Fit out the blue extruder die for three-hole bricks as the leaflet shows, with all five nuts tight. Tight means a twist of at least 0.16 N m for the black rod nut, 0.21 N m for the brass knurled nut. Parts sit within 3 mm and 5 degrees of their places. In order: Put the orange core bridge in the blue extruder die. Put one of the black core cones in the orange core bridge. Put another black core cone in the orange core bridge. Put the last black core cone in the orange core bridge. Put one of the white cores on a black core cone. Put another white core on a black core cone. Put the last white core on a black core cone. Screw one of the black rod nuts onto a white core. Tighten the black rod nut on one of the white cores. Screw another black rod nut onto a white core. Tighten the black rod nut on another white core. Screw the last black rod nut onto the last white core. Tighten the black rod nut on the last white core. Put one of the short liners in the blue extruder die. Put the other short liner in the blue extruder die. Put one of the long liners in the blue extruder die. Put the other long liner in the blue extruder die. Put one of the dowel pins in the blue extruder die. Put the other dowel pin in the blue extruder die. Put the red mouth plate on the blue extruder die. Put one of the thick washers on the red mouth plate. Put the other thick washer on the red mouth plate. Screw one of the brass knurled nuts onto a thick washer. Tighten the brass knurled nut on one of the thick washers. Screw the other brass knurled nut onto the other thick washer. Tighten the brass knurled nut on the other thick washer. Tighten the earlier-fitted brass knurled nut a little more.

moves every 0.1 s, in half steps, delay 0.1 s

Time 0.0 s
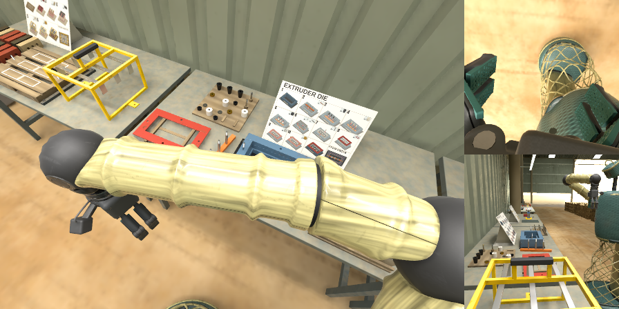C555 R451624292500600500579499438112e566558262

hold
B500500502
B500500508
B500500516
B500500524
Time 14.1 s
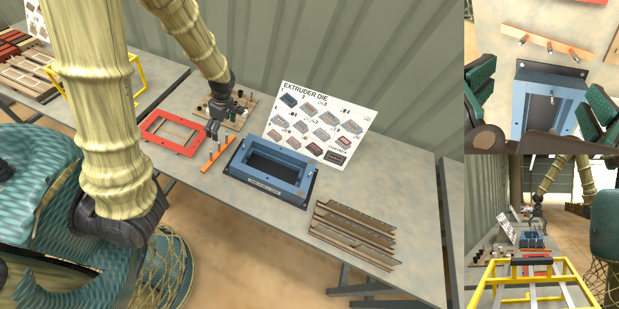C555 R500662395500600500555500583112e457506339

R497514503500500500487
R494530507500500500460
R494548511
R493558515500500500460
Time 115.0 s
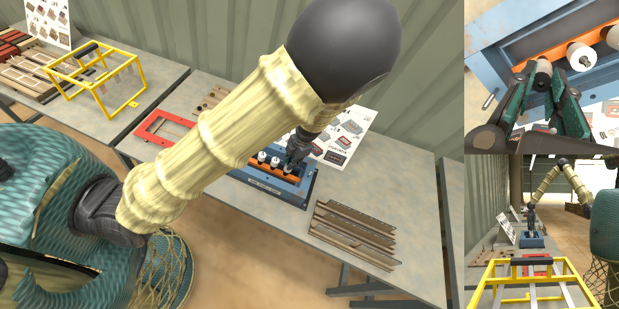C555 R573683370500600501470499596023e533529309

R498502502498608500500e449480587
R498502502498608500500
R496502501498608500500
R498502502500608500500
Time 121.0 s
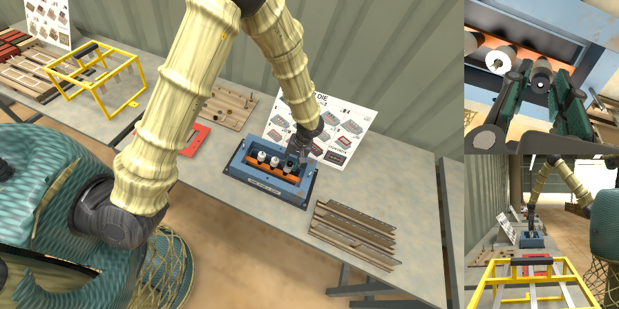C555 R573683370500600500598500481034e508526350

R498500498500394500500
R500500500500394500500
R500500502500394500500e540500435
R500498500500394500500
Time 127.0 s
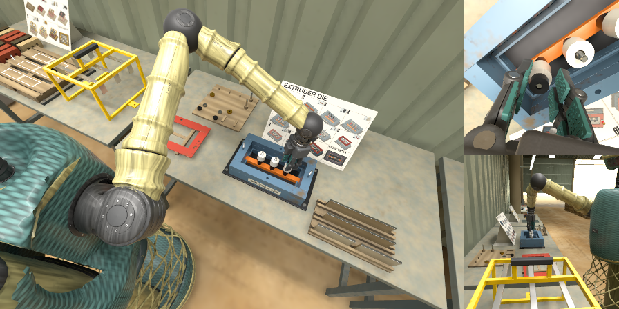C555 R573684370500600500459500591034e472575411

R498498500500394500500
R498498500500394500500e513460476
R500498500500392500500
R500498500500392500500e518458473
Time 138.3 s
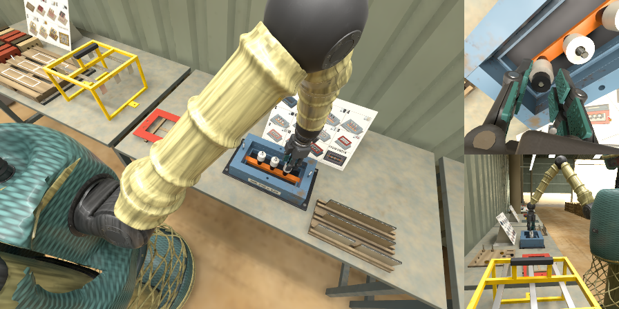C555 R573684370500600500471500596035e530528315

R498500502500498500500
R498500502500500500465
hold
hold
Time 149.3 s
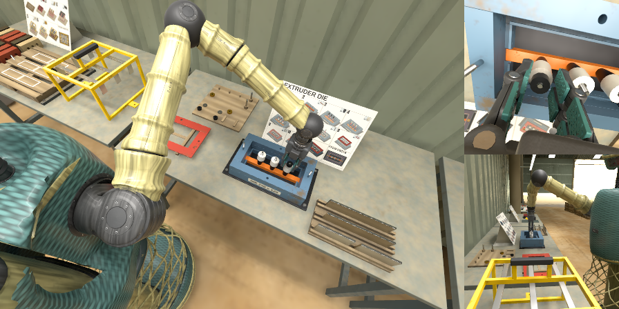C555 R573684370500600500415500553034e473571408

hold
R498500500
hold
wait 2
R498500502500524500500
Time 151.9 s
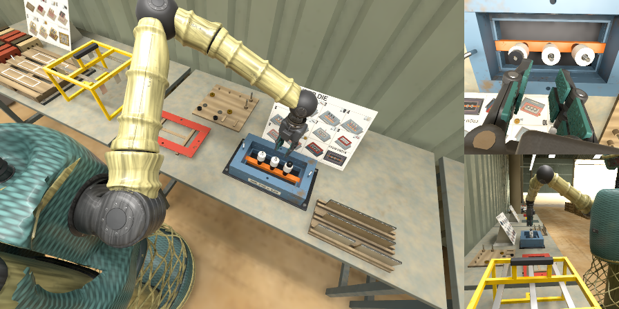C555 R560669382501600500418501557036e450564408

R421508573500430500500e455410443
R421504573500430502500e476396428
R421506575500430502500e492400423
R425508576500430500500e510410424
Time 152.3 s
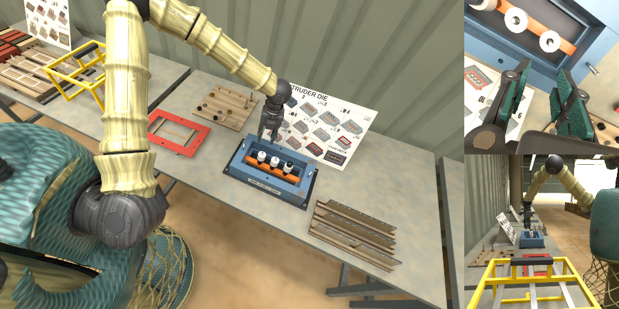C555 R544671398501600500400501508039e443545394

R423510576502430500500e524416425
R423512574502432502500e536432434
R423514574502432502503e523460458
R425516576502430502500e502484482
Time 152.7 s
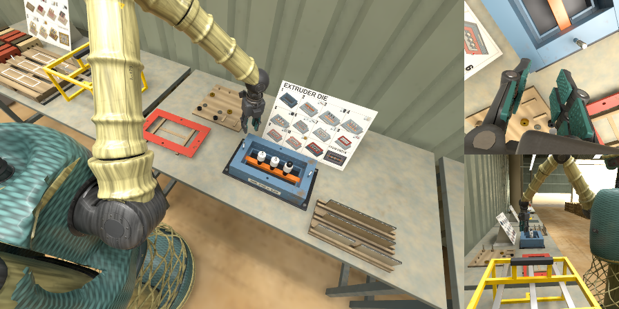C555 R527674414501600500410501457039e446531382

R423520576500432500500e495496497
R421524573500432500500e495502503
R425526572502432502500e498506508
R426528570502432502500e502512511
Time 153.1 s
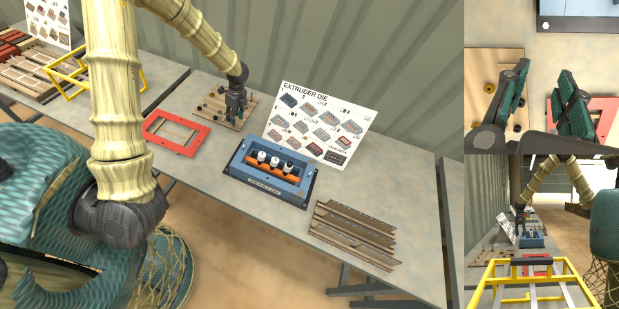C555 R510678430501600500443500418042e444532383

R425528574502432502500e501512513
R423526574500434500500e503516517
R425526572500434500500e502518519
R425528572500432502500e504522521
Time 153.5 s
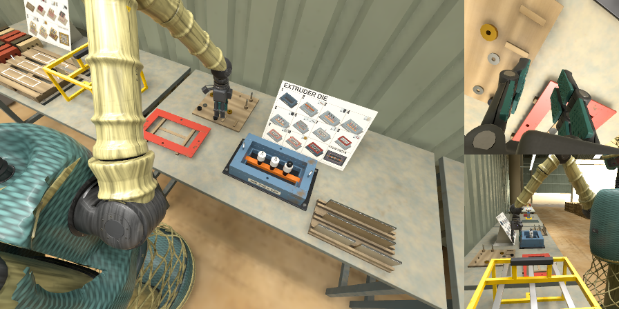C555 R494684446501600500490500401042e444536386

R425528572502432502503e503524523
R426526570502434500500e503526525
R426526568502436500500e502528527
R436522562500444500500e503528525
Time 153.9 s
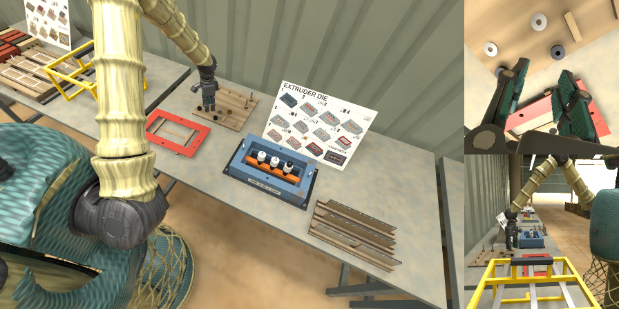C555 R478690462501600500540500408045e443542392

R449518548500454500500e504526521
R464514533502466502500e505518513
R477508522502478502500e504512509
R489502512e503504505
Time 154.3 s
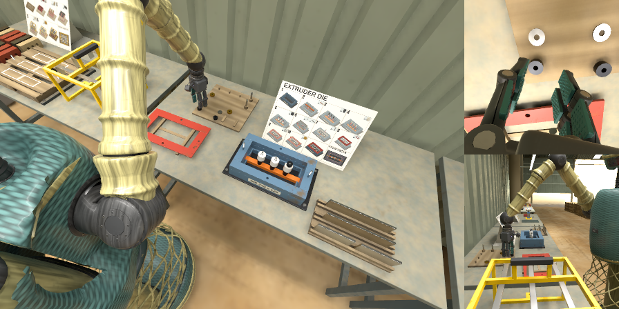C555 R468694471500600500566500425045e443546395

Re502500500
R500500500
hold
hold
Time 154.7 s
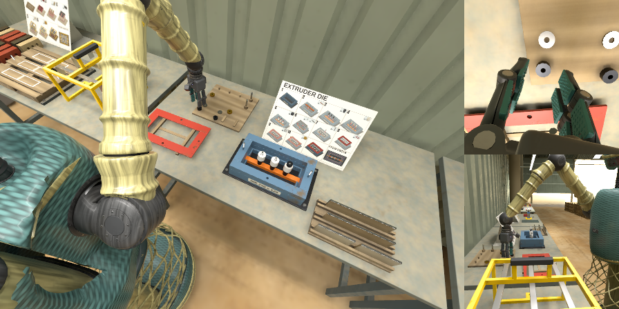C555 R467694472500600500568500427045e444546396

hold
R500500498
hold
hold
R500500500
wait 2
R500510498
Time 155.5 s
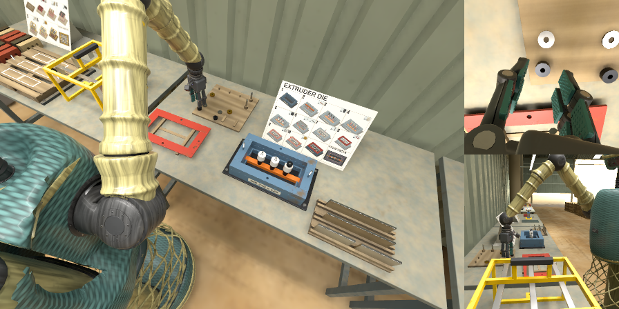C555 R468694472500600500568500426045e444546396

R500520498
R500534498
R502542500
R502538500
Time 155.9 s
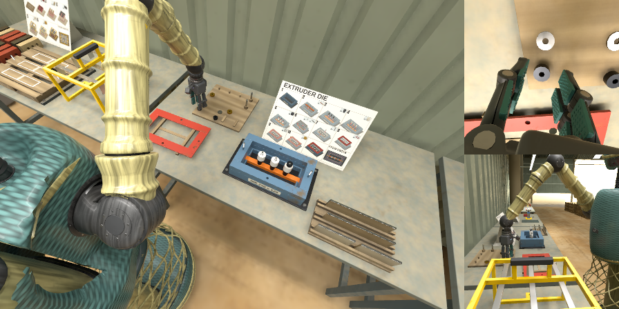C555 R468699472500600500568500426045e444549397

R500530500
R498516500
R498510500
hold
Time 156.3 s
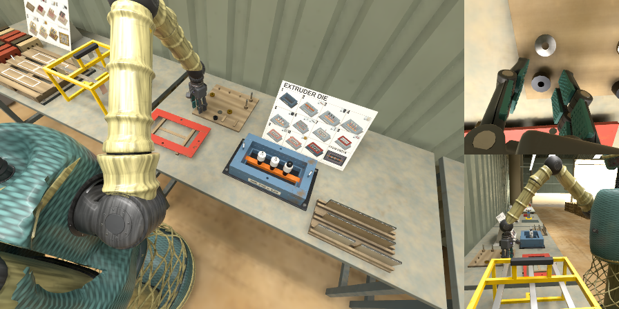C555 R468705472500600500568500426045e445553401

hold
R500498498500498500460
R500498498500498500460
R500500500500500500460
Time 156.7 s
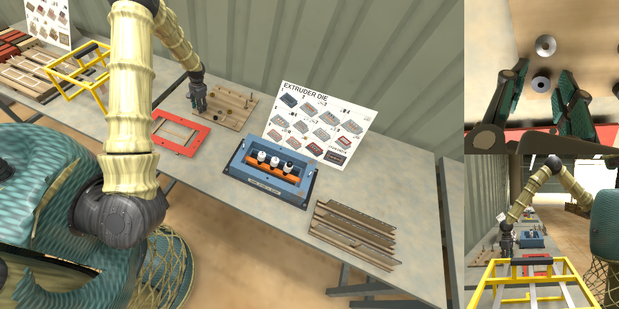C555 R468705472500600500568500427026e446553401

R500500500500500500474
hold
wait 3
R500486500
R500468498
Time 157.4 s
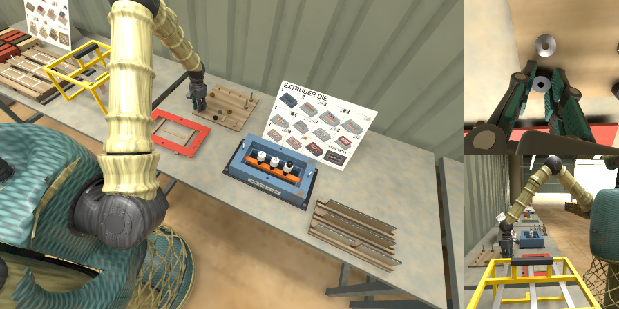C555 R468705472500600500568500427023e446552400

R508442491500494500500
R519426479500484500500
R537430459500466500500
R558444441500450500500
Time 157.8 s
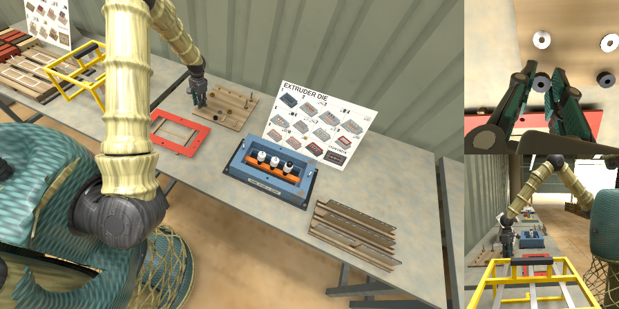C555 R471693469500600501574500433023e450542392

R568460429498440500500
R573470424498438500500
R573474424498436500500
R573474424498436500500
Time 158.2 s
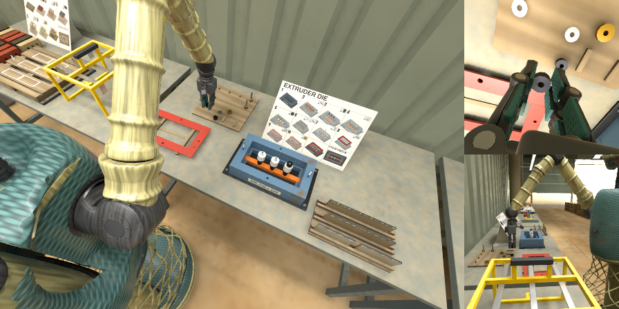C555 R485684454500600501596500472023e470531379

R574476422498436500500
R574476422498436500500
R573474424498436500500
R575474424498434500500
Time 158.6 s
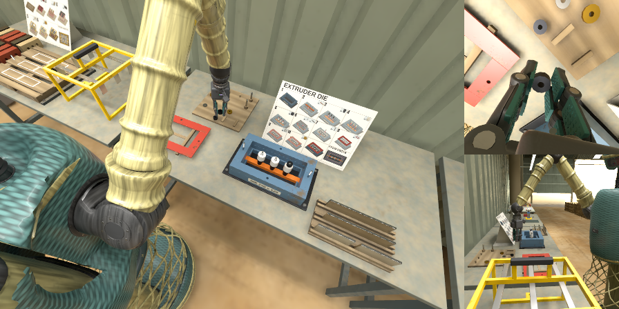C555 R501679437500600500598500520023e491525363

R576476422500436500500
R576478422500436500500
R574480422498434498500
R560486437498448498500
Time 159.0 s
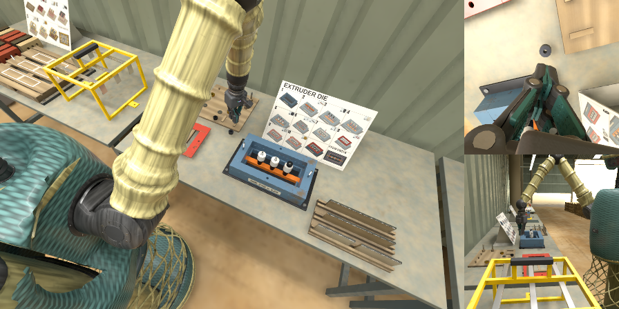C555 R517674420499600501577500564000e511523341

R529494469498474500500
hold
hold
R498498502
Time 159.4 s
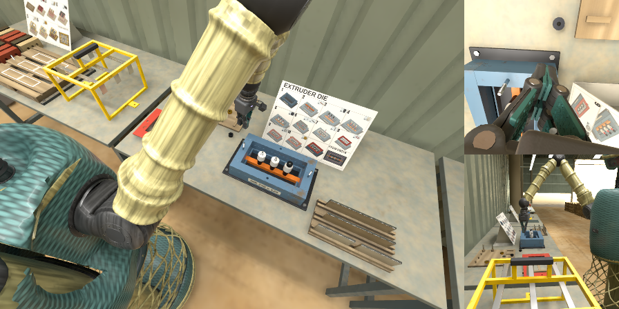C555 R523673414499600500564500577000e515524336

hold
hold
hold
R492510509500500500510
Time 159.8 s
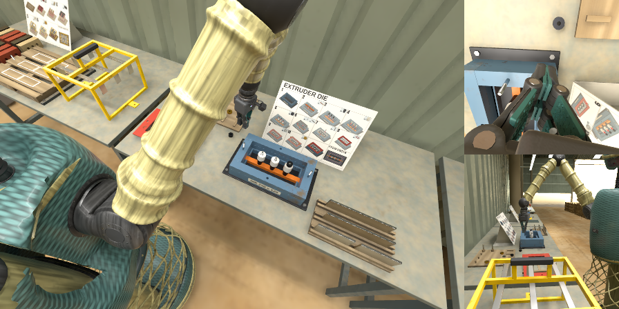C555 R523673414499600500565500576000e515524336

R484522517500500500520
R475544530
R469562538500500500519
R464574544
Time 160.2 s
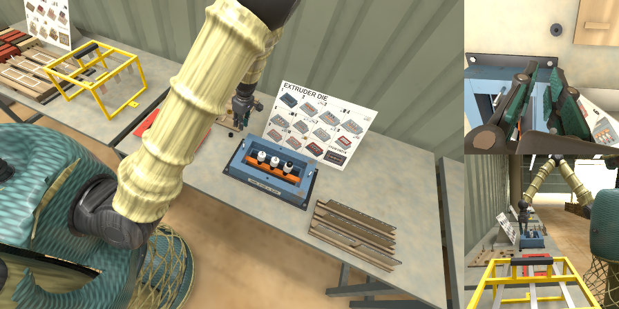C555 R519680419499600500565501576023e514528348

R465572542500500498511
R470562535
R478544526502500500503
R486528516
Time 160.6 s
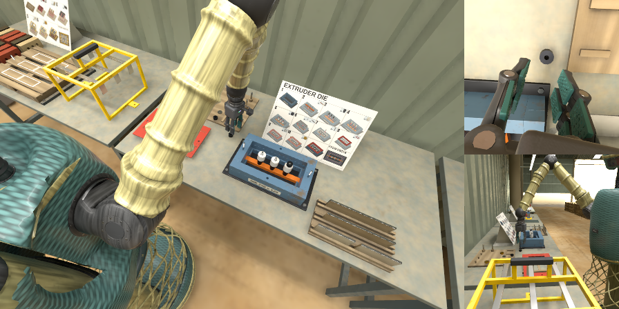C555 R513694427500600499565501576044e510536363

R492514509
R495506503
hold
hold
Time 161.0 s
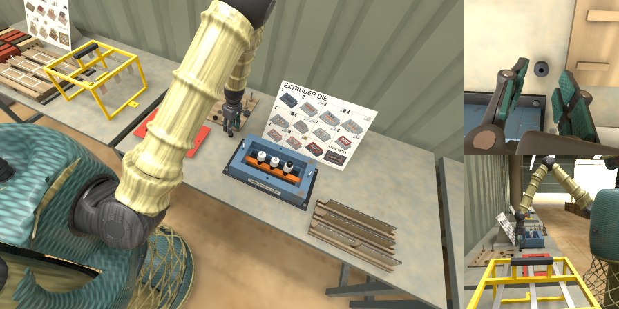C555 R511697429500600500565500576044e510537365

hold
hold
hold
R498508500
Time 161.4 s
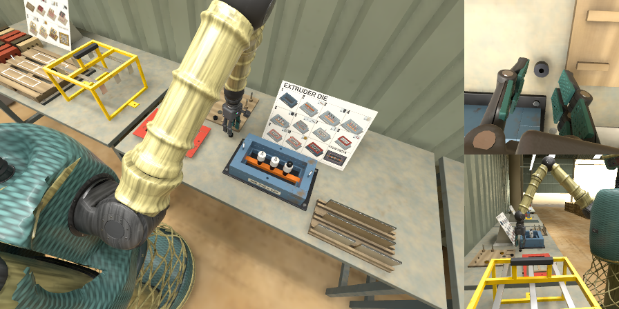C555 R511697429500600500565500576044e510537365

R500518498
R500532498
R500542500
R500540500
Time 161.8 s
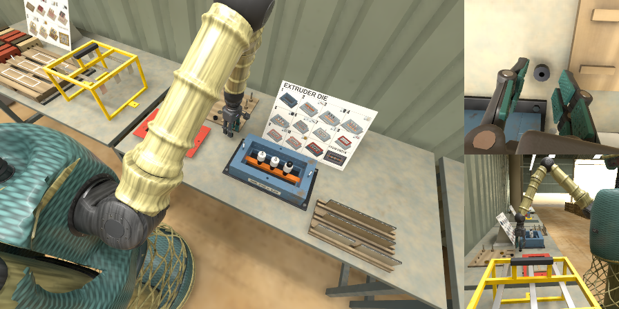C555 R511704428500600500565500576044e510541370

R500530500
R498516500
R498508500
hold
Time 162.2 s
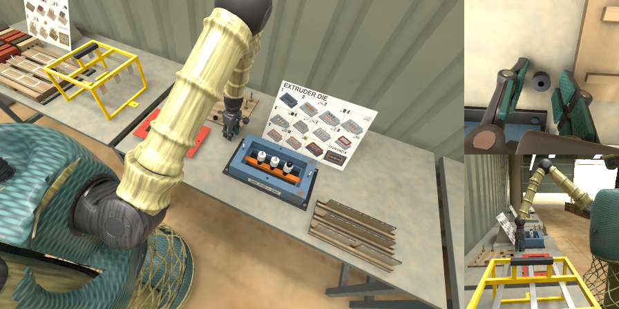C555 R511708428500600500565500576044e510544373

hold
R500500500500502500460
R500500500500502500460
R500500500500500500460
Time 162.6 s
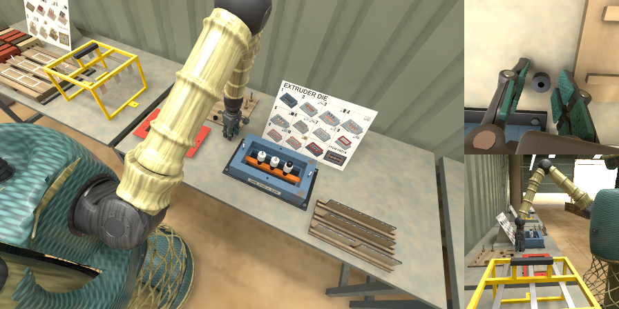C555 R512708428500600500565500576024e510544373

R498498500500500500476
hold
hold
R500486500
R500470500
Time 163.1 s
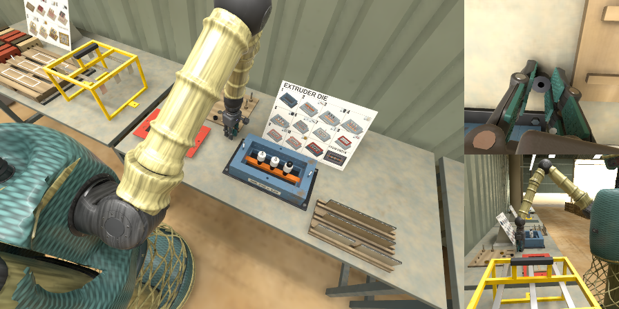C555 R511708428500600500565500576023e510543372

R503446497500498500500
R506424491500494500500
R517410479500488500500
R525408469500484500500
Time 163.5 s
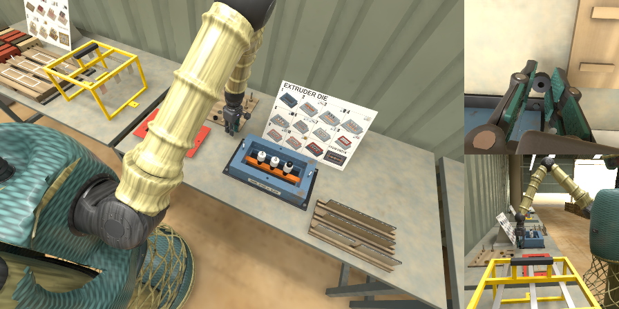C555 R513695427500600500563500578023e511534360

R537414459500476500500
R545424450498470500500
R556438440498466500500
R561452433498462500500
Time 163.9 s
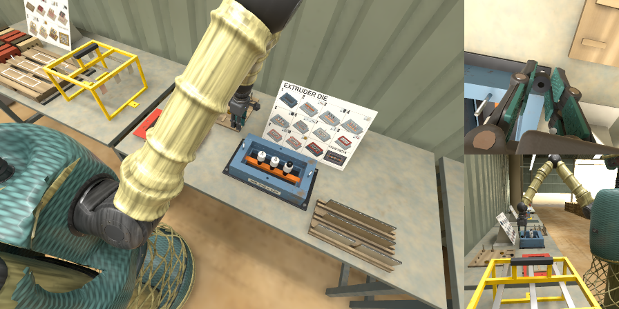C555 R521678418500600501547499588023e520527337

R567468426498458500500
R569480425498456500500
R571490425498456500500
R571496423498456498500e557530394
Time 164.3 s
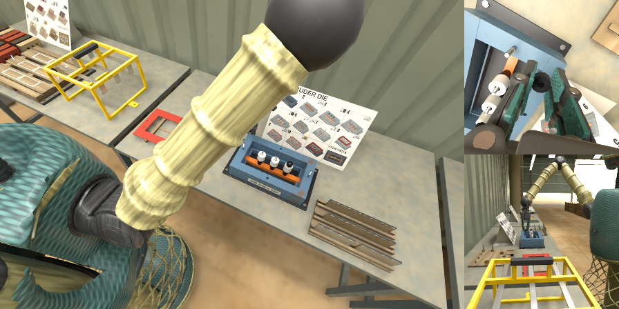C555 R535671402499600501518500598023e533530313

R567498424498458498500e543526405
R562498427498458500500e487484454
R562500431498458500500e442448502
R558500437498462498500e434446523
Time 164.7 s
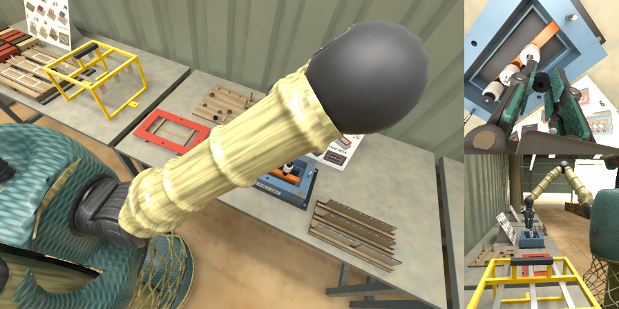C555 R550671386499600501486499599023e533528301

R543510450498470498500e457468528
R525524467498482498500e485490532
R518530483498490498500e498500528
R509524496e503504517
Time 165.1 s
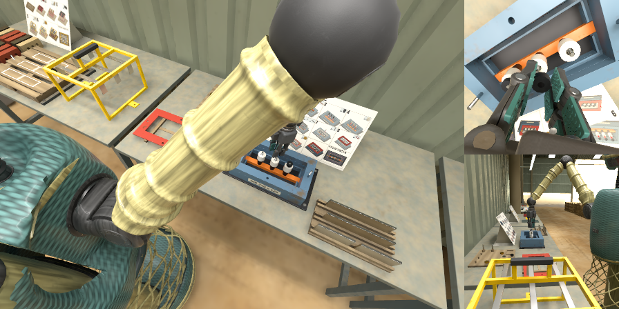C555 R558675377500600500468500595023e528525306

R500510500e500502508
Re500500502
hold
hold
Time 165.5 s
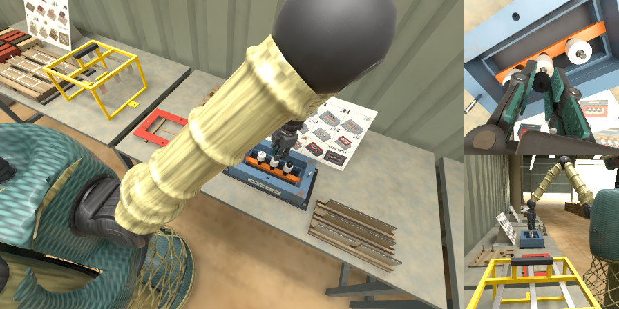C555 R559677376500600500467500594023e529525307

hold
hold
R498506500
R498514500502500500500
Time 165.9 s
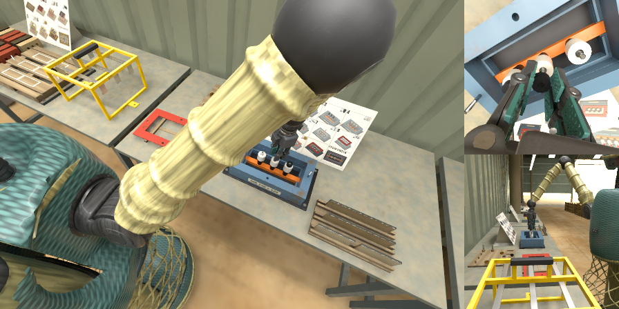C555 R559677377500600500467500594023e529526308

R500522500
R500524500
R500520500
R500512500
